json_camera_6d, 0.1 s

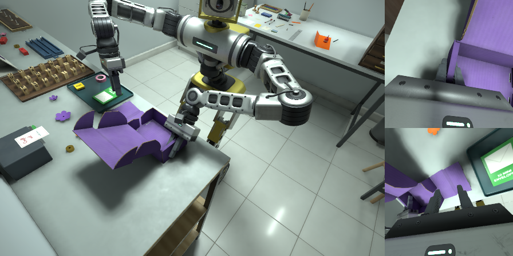R -279 -141 782, 1 85 53, -53 -44 72, 40. L -77 84 731, -44 88 17, -79 -47 40, 12. Base. Camera 618, 9 -69 -72
{"right": {"position": [-0.279, -0.141, 0.782], "rotation": [-0.846, 0.292, -0.446, -0.533, -0.441, 0.723], "gripper": 0.040}, "left": {"position": [-0.077, 0.084, 0.731], "rotation": [-0.432, -0.046, -0.901, -0.786, -0.471, 0.401], "gripper": 0.012}, "base": [0.000, 0.000, 0.000]}

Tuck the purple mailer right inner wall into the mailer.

{"right": {"position": [-0.302, -0.139, 0.807], "rotation": [-0.680, 0.376, -0.629, -0.731, -0.295, 0.615], "gripper": 0.038}, "left": {"position": [-0.073, 0.092, 0.732], "rotation": [-0.428, -0.052, -0.902, -0.788, -0.466, 0.401], "gripper": 0.010}, "base": [0.000, 0.000, 0.000]}
